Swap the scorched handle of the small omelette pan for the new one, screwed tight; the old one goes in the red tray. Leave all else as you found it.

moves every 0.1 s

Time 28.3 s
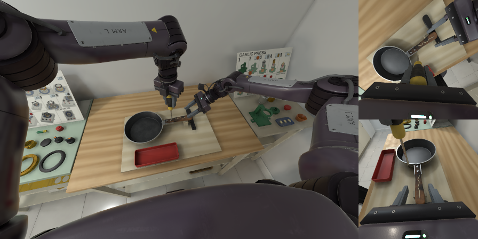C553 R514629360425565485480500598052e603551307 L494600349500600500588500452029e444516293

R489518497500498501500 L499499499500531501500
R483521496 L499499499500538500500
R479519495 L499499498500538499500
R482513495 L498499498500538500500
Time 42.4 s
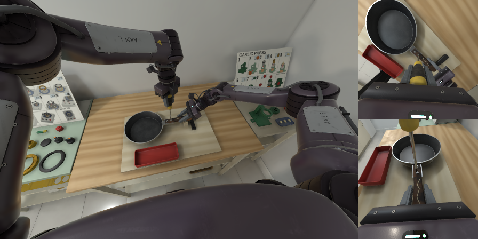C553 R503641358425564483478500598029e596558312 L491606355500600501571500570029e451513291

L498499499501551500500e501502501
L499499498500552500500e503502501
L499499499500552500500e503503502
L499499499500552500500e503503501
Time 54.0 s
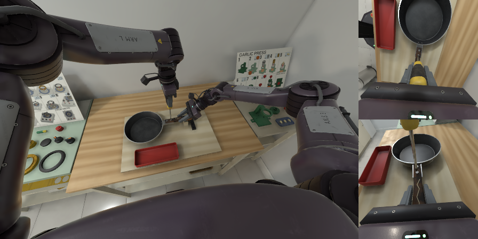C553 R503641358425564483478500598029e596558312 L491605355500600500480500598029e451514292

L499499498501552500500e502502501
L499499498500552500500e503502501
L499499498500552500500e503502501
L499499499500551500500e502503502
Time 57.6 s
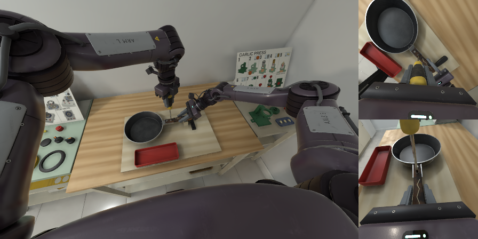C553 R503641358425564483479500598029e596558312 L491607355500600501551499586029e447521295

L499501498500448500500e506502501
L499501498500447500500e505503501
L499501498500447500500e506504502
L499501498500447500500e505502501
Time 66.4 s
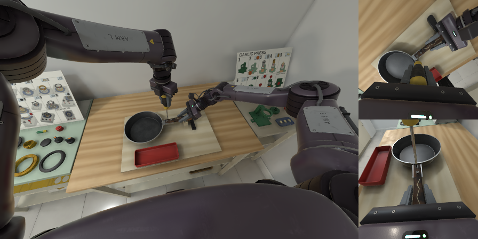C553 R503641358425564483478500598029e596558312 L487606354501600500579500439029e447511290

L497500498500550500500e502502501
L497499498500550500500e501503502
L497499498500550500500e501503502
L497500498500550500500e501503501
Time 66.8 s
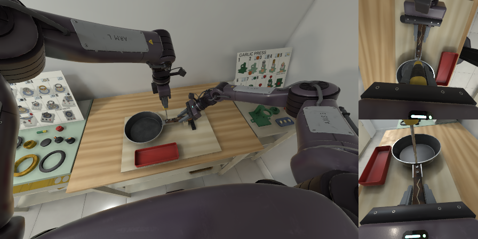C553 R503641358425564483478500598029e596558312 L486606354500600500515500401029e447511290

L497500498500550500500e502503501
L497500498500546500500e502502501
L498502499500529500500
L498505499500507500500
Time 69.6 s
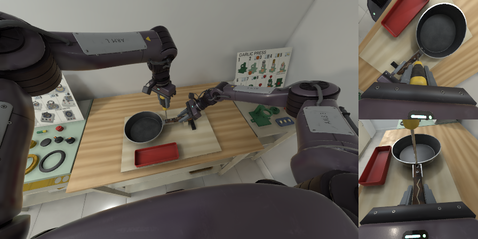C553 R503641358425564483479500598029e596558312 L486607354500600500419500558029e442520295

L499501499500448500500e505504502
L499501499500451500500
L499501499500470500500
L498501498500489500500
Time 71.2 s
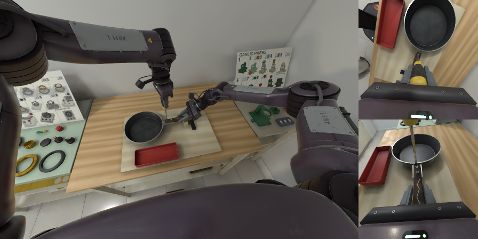C553 R503641358425564483478500598029e596558312 L486606354500600500453500588029e445513291

L498498498501551500500e506494497
L499499498500551500500e504500500
L499500499500552500500e503503502
L499499499501552500500e502501501
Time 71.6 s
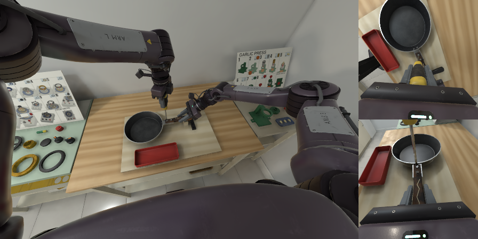C553 R503641358425564483479500598029e596558312 L485606354500600500529500596029e446511290

L499499499501552500500e502501501
L499499498500552500500e502502501
L499499498500551500500e502504502
L499499499500551500500e502503502
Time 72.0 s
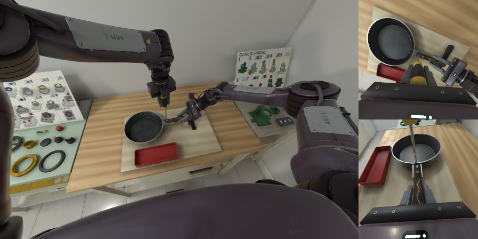C553 R503641358425564483479500598029e596558312 L485606354500600501588499547029e446511290

L499499499500552500500e503502501
L499499499501552500500e503502501
L499499498501552500500e502503502
L499498498500552500500e503503502
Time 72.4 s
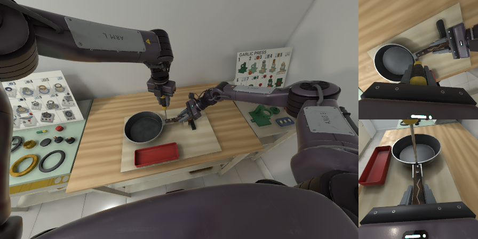C553 R503641358425564483479500598029e596558312 L485606354501600501595500470029e446510290

L499499499500552500500e504504503
L499499499500552500500e504503502
L500499498500551500500e504503502
L500499498500551500500e503505503
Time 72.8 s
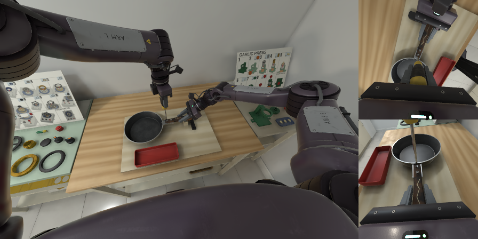C553 R503641358425564483478500598029e596558312 L486606354501600500537500407029e446511290

L499499499500552500500e504503502
L499499499500552500500e505503502
L500500498500548500500e504504502
L499503498500530500500
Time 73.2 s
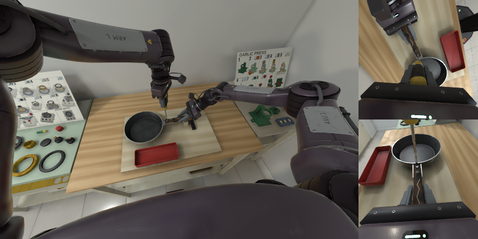C553 R503641358425564483479500598029e596558312 L486606354500600499466500406029e447511290

L499505499500507500500
L499504499500480500500
L498502498500458500500
L498502498500449500500
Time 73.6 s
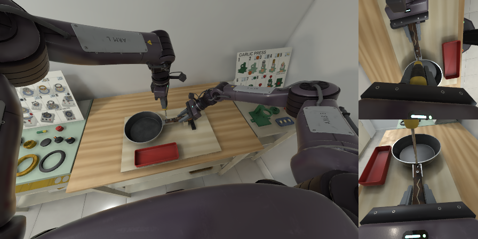C553 R503641358425564483479500598029e596558312 L486607354501600500503500400029e445514292

L498501499500448500500
L498501498500447500500
L498501498500447500500
L498501498500447500500e497512505
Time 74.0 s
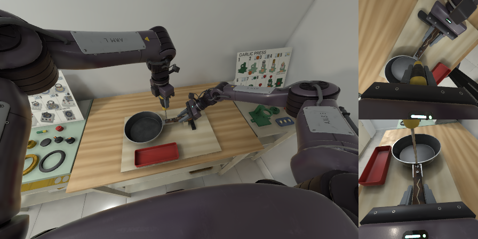C553 R503641358425564483478500598029e596558312 L486607354501600500573499432029e442519294

L498501498500447500500e500505502
L498501498500448500500
L499501498500448501500e503504501
L499501498500447501500e505500500
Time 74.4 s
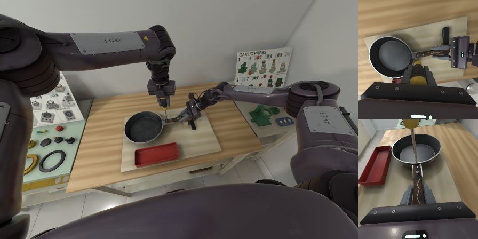C553 R503641358425564483479500598029e596558312 L486607354501600501600499494029e441521295

L499501498500447500500e505499500
L498501498500448500500
L499501498500448500500e504503502
L499501498500447500500e506499501
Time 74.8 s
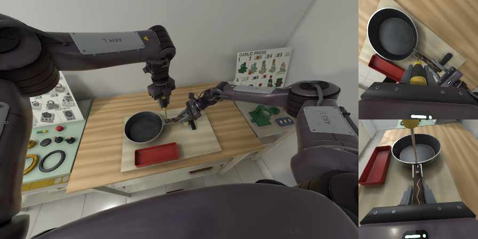C553 R503641358425564483479500598029e596558312 L486607354501600501574499567029e441521294

L499501498500447501500e506501501
L499501498500448501500e505503501
L499501498500448500500e506501501
L499501498500448500500e505502501
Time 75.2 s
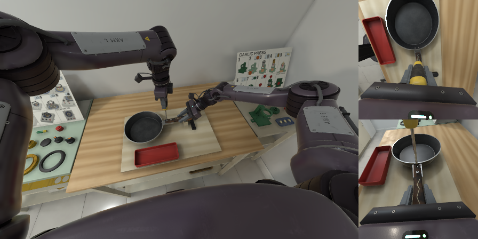C553 R503641358425564483479500598029e596558312 L486607354500600501494499600029e441520294

L499501498500448500500e505503502
L499501498500448500500e505501501
L499501498500448500500e506501501
L499501498500447500500e505503502
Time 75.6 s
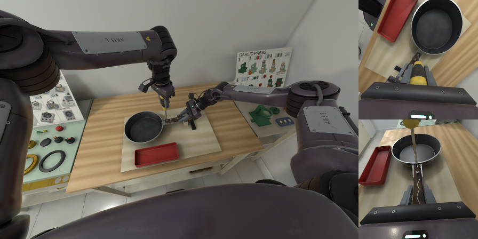C553 R503641358425564483478500598029e596558312 L486607354500600500425500566029e442520294

L499501499500447500500e505503502
L499501499500448500500e505504502
L499501499500452500500e504505502
L499501499500469500500
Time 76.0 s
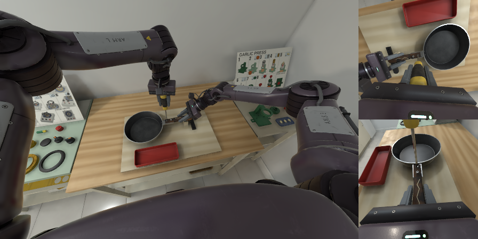C553 R503641358425564483479500598029e596558312 L486607354500600500400500505029e442520294

hold
L499501498
hold
L499500498
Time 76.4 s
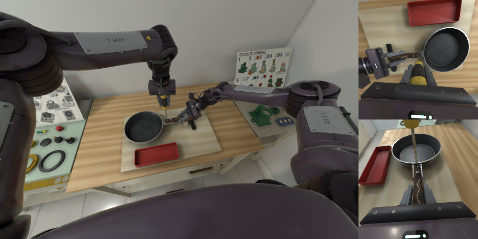C553 R503641358425564483479500598029e596558312 L486607354500600500400500495029e442521295

L499497498
L499494498500504500500
L499495498500522500500
L499497498500541500500
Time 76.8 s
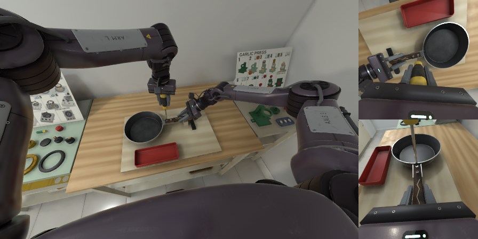C553 R503641358425564483479500598029e596558312 L486605354500600499402500519029e443519294

L499498498500550500500e508488495
L499499498501552500500
L499499498501552500500
L498499498500551500500
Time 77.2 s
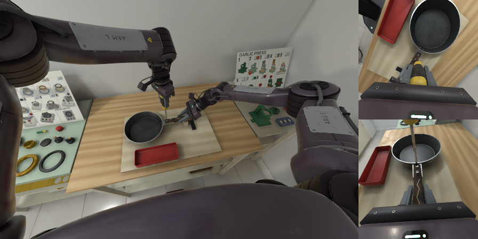C553 R503641358425564483479500598029e596558312 L486606354499600500444499583029e445514291

L498499498500551500500
L499499498500552500500e505497498
L499499499501552500500e503500500
L499499499500551500500e503501501
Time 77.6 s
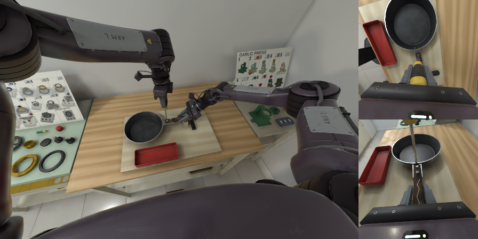C553 R503641358425564483479500598029e596558312 L485606354500600501520499598029e446511290

L498499498500551500500e503501501
L499499498500552500500e502502501
L499499499501552500500e501504502
L499499499501552500500e502502502
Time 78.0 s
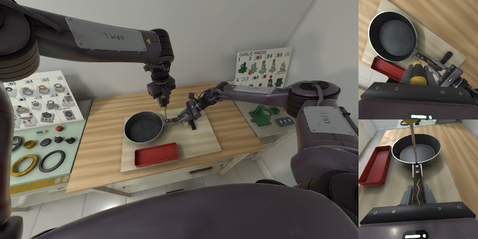C553 R503641358425564483478500598029e596558312 L485606354500600501583499555029e446511290

L499499498500552500500e503503502
L499499499500552500500e503503502
L500499499500551500500e503503502
L500499499500552500500e503502501
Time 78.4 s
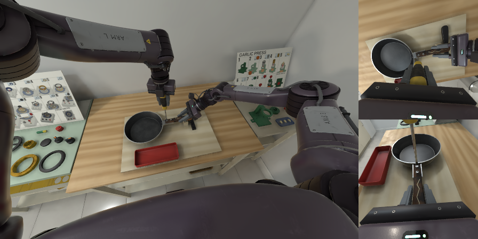C553 R503641358425564483479500598029e596558312 L485606354500600501598500480029e446511290

L499499498500552500500e503503502
L499499498500552500500e503502501
L499499498500552500500e503503502
L499499498500552500500e503504502
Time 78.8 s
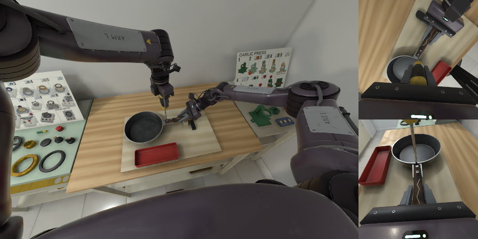C553 R503641358425564483479500598029e596558312 L486606354500600500554500416029e446511290

L499499499500551500500e504504502
L500499499500551500500e504503502
L500499499500552500500e504503502
L499500498500549500500
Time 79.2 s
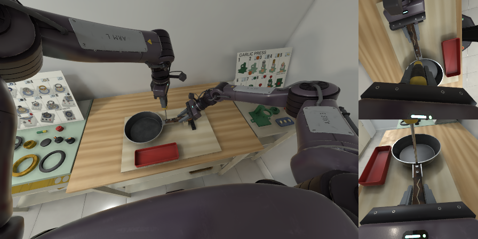C553 R503641358425564483479500598029e596558312 L486606354500600500478500402029e447511290

L499503498500530500500e504503501
L499504499500506500500
L499504499500479500500e495515508
L498502499500458500500
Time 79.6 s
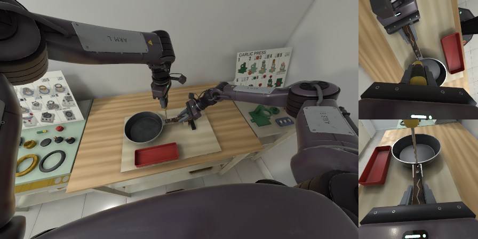C553 R503641358425564483479500598029e596558312 L486607354500600499484500401029e446513291

L497502499500449500500
L498501498500448500500
L498501498501448500500
L498501498500447500500e497512505
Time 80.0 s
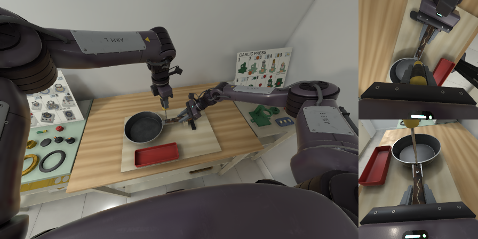C553 R503641358425564483479500598029e596558312 L486607354501600500558500419029e442519294

L498501498500447500500
L498501498500448500500e501507503
L498501498500447500500e503501501
L499501498500447501500e505500500
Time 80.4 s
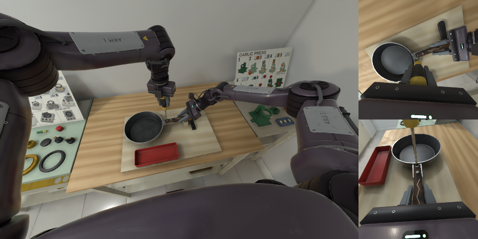C553 R503641358425564483479500598029e596558312 L485607354501600500599499485029e440520294

L499501497500448501500e504504502
L499501497500448501500e503503501
L498501498500447500500e505501501
L498501498500447500500e505501501
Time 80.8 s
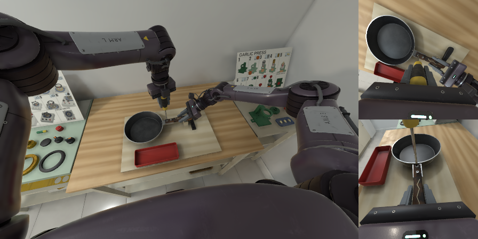C553 R503641358425564483479500598029e596558312 L485607354501600501580499560029e440520294

L499501498500448500500e505501501
L499501498500448501500e506503502
L499501498500448501500e506504502
L499501498500448500500e505503502
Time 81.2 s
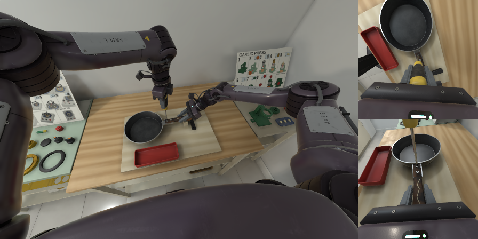C553 R503641358425564483479500598029e596558312 L486607354500600501514499599029e441520294

L499501498500448500500e506501501
L499501498500447500500e506500501
L499501498500447500500e505503502
L499501498500448500500e505504502
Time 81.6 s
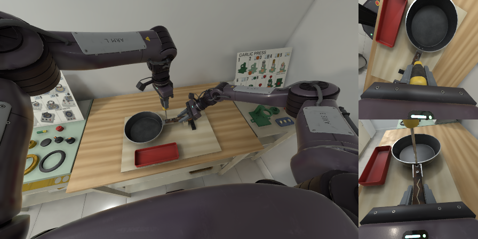C553 R503641358425564483479500598029e596558312 L486607354500600500439500579029e442520294

L499501498500448500500e506503502
L499501499500448500500e505503502
L499501499500448500500e505503502
L499501499500451500500
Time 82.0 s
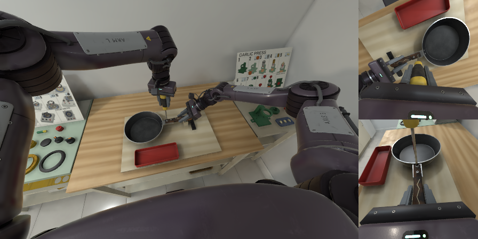C553 R503641358425564483479500598029e596558312 L486607354500600500401500513029e442520294

L499501498500470500500
L499501498500489500500
hold
hold
L499497498
